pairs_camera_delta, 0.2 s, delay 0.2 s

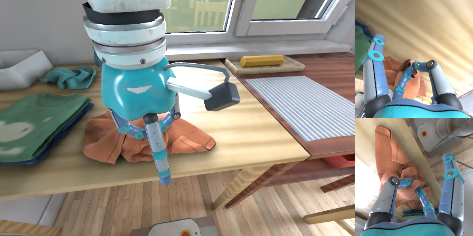R -42 24 213, -2 66 75, -94 25 -24, 1, tips 0 -9 120, 75 0 122, 0 6 119, -75 0 122. L -151 -150 357, 0 71 71, 12 -70 70, 0, tips 0 4 120, 76 0 122, 0 -5 118, -78 0 121. Base. Head -8 45. Camera 253, 0 -71 -71

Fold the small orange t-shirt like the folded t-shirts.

R: position x=+27 y=-26 z=-14 rotation rx=-1.9 ry=-6.1 rz=-7.3 grip=-1 thumb thumb_x=+0 thumb_y=+10 thumb_z=-6 index index_x=-1 index_y=+0 index_z=+0 middle middle_x=+0 middle_y=-13 middle_z=-9 ring ring_x=+1 ring_y=+0 ring_z=+0 | L: position x=-7 y=-7 z=-26 rotation rx=-0.6 ry=+0.0 rz=+0.0 thumb thumb_x=+0 thumb_y=-22 thumb_z=-20 index index_x=+0 index_y=+0 index_z=+0 middle middle_x=+0 middle_y=+29 middle_z=-28 ring ring_x=+0 ring_y=+0 ring_z=+0 | head pan=-0.1 tilt=-0.1
